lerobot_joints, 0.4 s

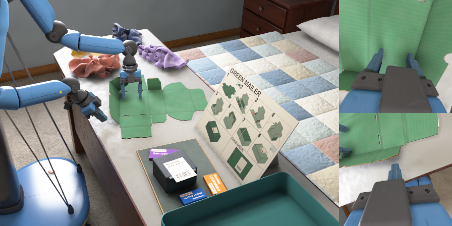R joints -24 -28 109 -8 -51 39, 348 -122 32, 51 11 -85, -15 -96 -22, 0. L joints -16 18 64 14 -81 -87, 507 33 18, -5 -24 -97, -98 19 0, 66. Torso joints 690. Base. Camera 190 -1535 1022, 25 78 -57, 95 -30 1
{"right_j1.pos": -23.6, "right_j2.pos": -27.9, "right_j3.pos": 109.1, "right_j4.pos": -7.5, "right_j5.pos": -50.6, "right_j6.pos": 38.9, "right_grip.pos": 0, "left_j1.pos": -16.3, "left_j2.pos": 18.4, "left_j3.pos": 63.8, "left_j4.pos": 14.4, "left_j5.pos": -81.3, "left_j6.pos": -86.8, "left_grip.pos": 70, "t1.pos": 690.3, "forward.pos": 0.0, "left.pos": 0.0, "turn_left.pos": 0.0}

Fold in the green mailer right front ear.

{"right_j1.pos": -8.9, "right_j2.pos": -20.3, "right_j3.pos": 105.2, "right_j4.pos": 10.1, "right_j5.pos": -53.9, "right_j6.pos": 19.1, "right_grip.pos": 0, "left_j1.pos": -16.3, "left_j2.pos": 18.9, "left_j3.pos": 60.5, "left_j4.pos": 15.0, "left_j5.pos": -78.7, "left_j6.pos": -87.7, "left_grip.pos": 71, "t1.pos": 689.2, "forward.pos": 0.0, "left.pos": 0.0, "turn_left.pos": 0.0}
